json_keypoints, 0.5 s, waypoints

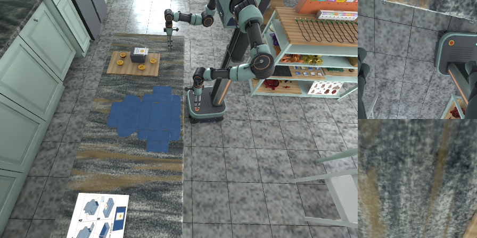R 433 -237 919, 0 0 -100, 0 100 0, 126, tips 0 -100 127, 12 98 132, -12 98 132. L 313 442 980, 0 0 -100, 0 -100 0, 126, tips 0 75 145, 12 -74 147, -12 -74 147. Base. Camera 531 1054 1910, -8 -44 -89, -99 12 3
{"right": {"points": [433.1, -236.3, 1039.4, 432.9, -309.6, 919.5, 432.9, -163.5, 919.2], "thumb": [0.0, -100.1, 127.3], "index": [11.5, 97.8, 131.5], "middle": [-11.5, 97.8, 131.5]}, "left": {"points": [313.2, 441.9, 1099.7, 312.8, 368.5, 980.0, 312.9, 514.6, 979.5], "thumb": [0.0, 75.1, 145.4], "index": [11.5, -74.1, 146.5], "middle": [-11.5, -74.1, 146.5]}, "base": [0.0, 0.0, 0.000]}

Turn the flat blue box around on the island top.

{"right": {"points": [456.0, -231.6, 1089.3, 435.8, -301.4, 969.2, 475.5, -160.8, 969.5], "thumb": [0.0, -80.8, 141.1], "index": [11.5, 81.3, 141.5], "middle": [-11.5, 81.3, 141.5]}, "left": {"points": [312.7, 441.8, 1099.4, 312.4, 368.5, 979.6, 312.5, 514.6, 979.2]}}
